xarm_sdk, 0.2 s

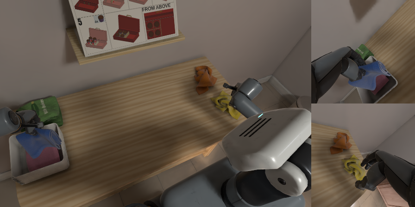R 402 -478 963, -1 2 -100, 56 -83 -2, 50, tips 17 13 123, 27 80 125, 6 80 125, -16 80 121. L 565 393 1021, -13 3 -99, -97 22 13, 3, tips 12 -42 121, 25 -59 124, 6 -63 124, -13 -57 122. Base. Camera 66 227 1757, 48 -34 -81, -46 -88 10
right.set_servo_cartesian([402.0, -478.5, 962.8, -179.0, -0.3, 34.0])
right.set_gripper_position(444)
right.move_thumb(17.1, 13.4, 123.3)
right.move_index(26.6, 80.1, 124.6)
right.move_middle(5.6, 79.9, 124.6)
right.move_ring(-15.6, 80.5, 121.3)
left.set_servo_cartesian([564.8, 393.2, 1020.9, 172.5, 0.0, -102.5])
left.set_gripper_position(26)
left.move_thumb(11.9, -41.6, 120.9)
left.move_index(24.6, -58.8, 124.2)
left.move_middle(5.6, -63.3, 124.5)
left.move_ring(-13.5, -57.5, 121.6)
base.move(0.0, 0.0, 0.0)

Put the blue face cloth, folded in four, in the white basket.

right.set_servo_cartesian([402.0, -478.7, 962.7, -179.0, -0.3, 34.0])
right.set_gripper_position(447)
right.move_thumb(16.3, 14.0, 123.3)
right.move_index(26.3, 80.3, 124.6)
right.move_middle(5.6, 80.0, 124.6)
right.move_ring(-15.3, 80.7, 121.3)
left.set_servo_cartesian([568.0, 413.9, 1017.3, 171.4, 0.4, -98.3])
left.set_gripper_position(3)
left.move_thumb(21.3, -70.7, 105.8)
left.move_index(22.7, -40.6, 116.4)
left.move_middle(5.6, -51.0, 119.4)
left.move_ring(-13.5, -55.8, 121.1)
